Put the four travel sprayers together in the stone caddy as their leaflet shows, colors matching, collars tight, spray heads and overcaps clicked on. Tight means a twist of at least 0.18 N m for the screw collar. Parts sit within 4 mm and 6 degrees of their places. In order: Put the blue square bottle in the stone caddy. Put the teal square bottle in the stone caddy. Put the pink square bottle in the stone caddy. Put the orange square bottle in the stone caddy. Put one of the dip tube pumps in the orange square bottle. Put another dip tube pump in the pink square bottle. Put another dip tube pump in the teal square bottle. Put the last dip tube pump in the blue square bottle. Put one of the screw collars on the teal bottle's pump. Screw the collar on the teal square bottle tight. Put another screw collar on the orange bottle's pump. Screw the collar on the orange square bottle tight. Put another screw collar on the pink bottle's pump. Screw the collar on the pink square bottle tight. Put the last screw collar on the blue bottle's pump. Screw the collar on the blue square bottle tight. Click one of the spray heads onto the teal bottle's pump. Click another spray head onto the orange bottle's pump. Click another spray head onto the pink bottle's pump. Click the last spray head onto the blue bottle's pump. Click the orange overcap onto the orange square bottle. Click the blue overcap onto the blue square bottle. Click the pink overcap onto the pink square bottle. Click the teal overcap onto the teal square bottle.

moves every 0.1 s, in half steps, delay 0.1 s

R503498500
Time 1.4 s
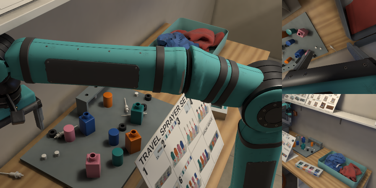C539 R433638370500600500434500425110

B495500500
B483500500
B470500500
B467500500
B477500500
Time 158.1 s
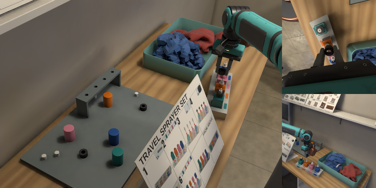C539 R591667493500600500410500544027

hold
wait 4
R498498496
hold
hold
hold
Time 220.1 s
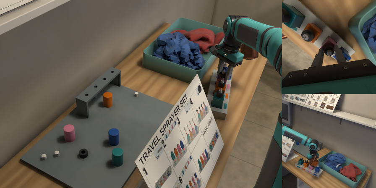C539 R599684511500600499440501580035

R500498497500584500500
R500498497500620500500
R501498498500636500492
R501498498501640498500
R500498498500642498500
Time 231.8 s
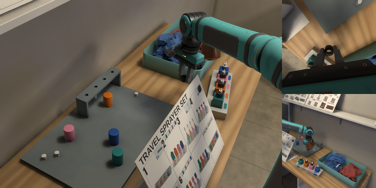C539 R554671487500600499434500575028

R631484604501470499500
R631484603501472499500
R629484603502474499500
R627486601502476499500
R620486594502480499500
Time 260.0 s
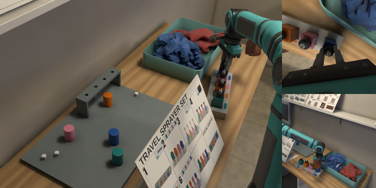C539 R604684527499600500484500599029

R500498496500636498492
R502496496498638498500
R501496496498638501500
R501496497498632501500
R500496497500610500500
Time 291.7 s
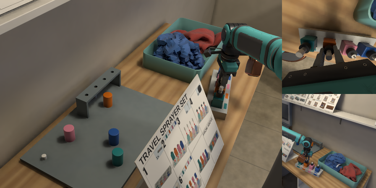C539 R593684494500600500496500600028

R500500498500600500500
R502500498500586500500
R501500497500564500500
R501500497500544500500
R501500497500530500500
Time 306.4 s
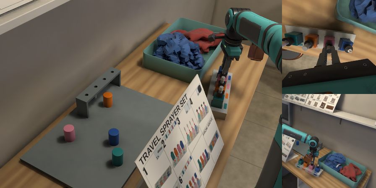C539 R598676511500600500495500600014

hold
R500516498
R500506496
R500496496
R500486496
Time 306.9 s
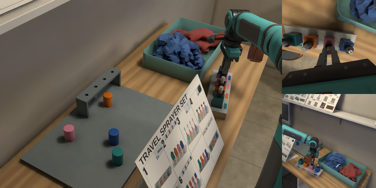C539 R598678511500600500495500600014

R500480498
R500476496
R500482496
hold
R500494498
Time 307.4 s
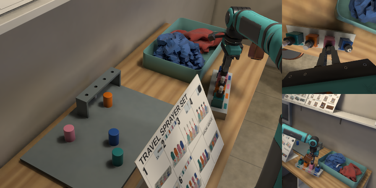C539 R598675511500600500495500600014

hold
hold
R500504498
R500512498
R500516498
R500514496
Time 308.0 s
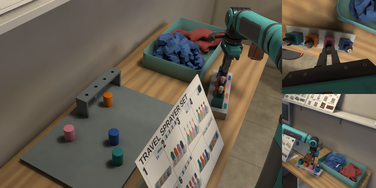C539 R598676511500600500495500600014

hold
R500502498500500500524
R500500498
hold
hold
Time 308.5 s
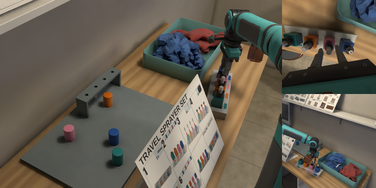C539 R598678511500600500495500600038

R500498498
R500508498
R500520498
R500526498
R500524498
R500518496
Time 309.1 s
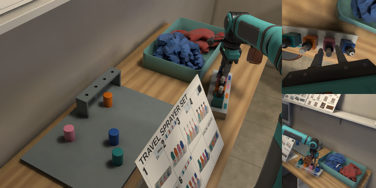C539 R598681511500600500495500600038

R500514496502500500483
hold
R500502498
hold
R500502498500506500500
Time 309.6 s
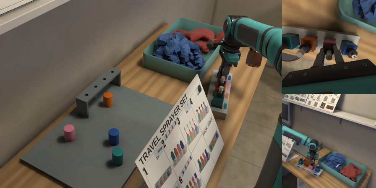C539 R598684511500600500495500600028

R500502498500544500500
R500502498500586500490
R502502498498602500500
R502500498498588500500
R501500497498562501500
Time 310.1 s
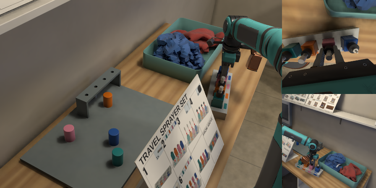C539 R598684511500600500530500595028

R501500497500542500500
R501500497500530500500
R501500497500524500500
R501500497500518500500
hold
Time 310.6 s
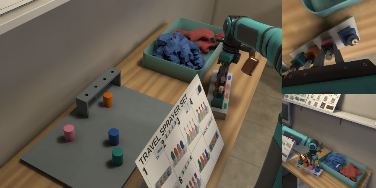C539 R598684511500600500557500582028

hold
hold
R500498497500504500510
hold
hold
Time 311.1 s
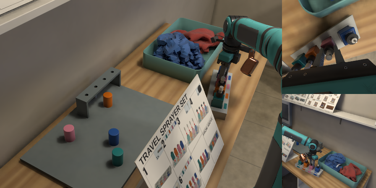C539 R599684511500600500560500580038

R500476497
R498450497
R484418492
R463402488
R424420478500498500500
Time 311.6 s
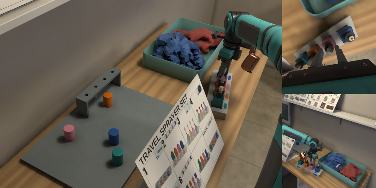C539 R598678511500600500561500579038

R387456466500498500504
R360492459500496500500
R350512456500496500505
R348520455501496502500
R345522454501496502503
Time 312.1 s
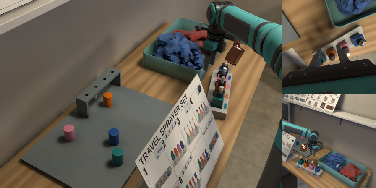C539 R576669505501600500560500580046

R345522453500494503500
R344522453
R344522455500494503500
R343522455
R343522454501494502500
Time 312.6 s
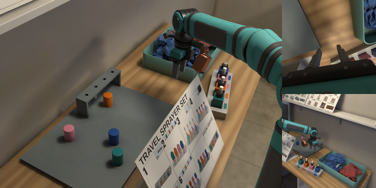C539 R544674496500600500557500582049

R344524454498494501500
R345524454498494501500
R345524455499494503500
R344524457
R345522456501496502500
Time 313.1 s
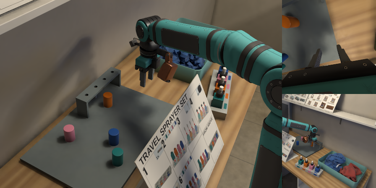C539 R511679487501600500554500584049

R354522458
R368520460498496501500
R394514470
R420510477
R451506485
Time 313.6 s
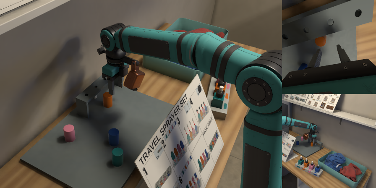C539 R482684479501600500552500585049

R476502491
R493500497501500502500
hold
hold
hold
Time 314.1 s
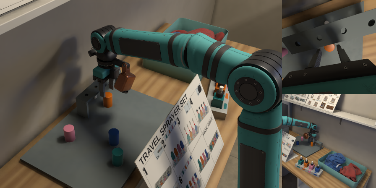C539 R476685477500600500552500585049

hold
hold
R501498502
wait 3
R502514499
R502532499
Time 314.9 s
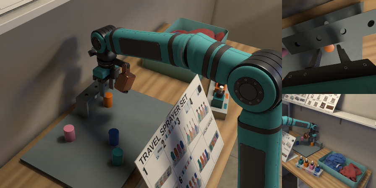C539 R476685477500600500552500585049

R502540499
R503538498
R503528498
R502520499
R502514499
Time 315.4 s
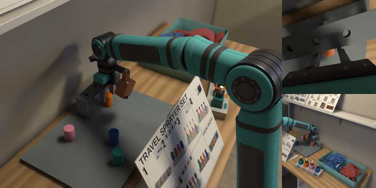C539 R476692477500600500552500585049

R502508499500500500479
hold
hold
hold
R502496499500498500500
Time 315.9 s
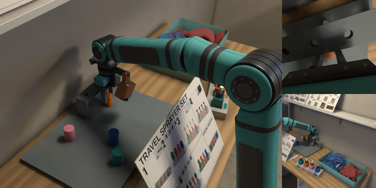C539 R476694477500600500552500585034

R505478501500492500492
R515458502500482500500
R538452510500464500500
R562460518500444500500
R577476525500428500500
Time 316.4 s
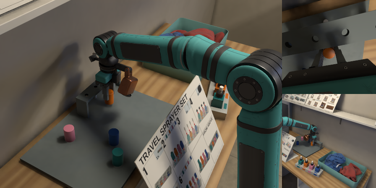C539 R478689478500600500544500590034

R582488524500420500500
R583496524502416499500
R582502523502416500500
R580504523502420500500
R576504523502430498500
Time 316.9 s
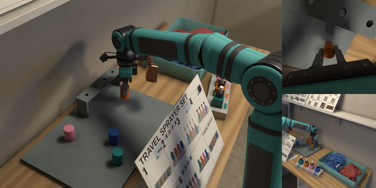C539 R495687483499600500489500599034

R567502520502446499500
R554502515501462498500
R535500509500478500500
hold
hold
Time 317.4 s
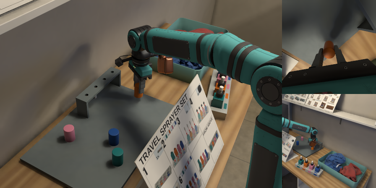C539 R508688487500600500453500588034

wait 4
R499496497
hold
hold
R499510497
R499520497
R501528498
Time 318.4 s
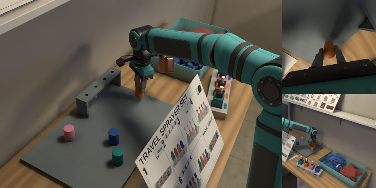C539 R508689488500600500452500588034

R501524498
R501518498
R501512498
R501508498
R501504498500500500517
